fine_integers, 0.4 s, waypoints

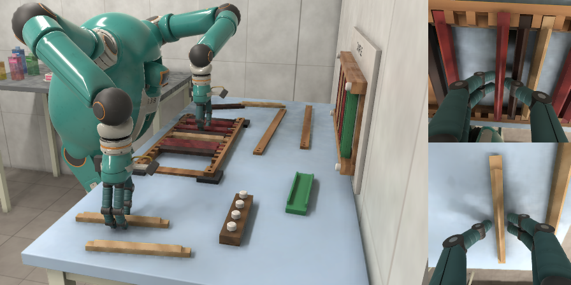R 329 -675 17, 0 0 -100, 11 -99 0, 26, tips 0 -22 146, 12 21 147, -12 21 147. L 354 -116 33, 2 3 -100, 0 -100 -3, 11, tips 0 15 145, 12 -14 146, -12 -14 146. Base. Camera 680 -1344 458, -21 91 -35, 97 23 1
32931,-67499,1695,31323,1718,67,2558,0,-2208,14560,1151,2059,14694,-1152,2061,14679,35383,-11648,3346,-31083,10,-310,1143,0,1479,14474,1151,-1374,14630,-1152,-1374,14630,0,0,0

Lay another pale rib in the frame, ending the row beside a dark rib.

32902,-67513,1576,31329,1720,40,2565,0,-2202,14558,1152,2090,14708,-1152,2090,14682,35399,-11635,3214,-31057,23,-49,0,0,622,14129,1152,-629,14380,-1151,-628,14380,1,-1,0
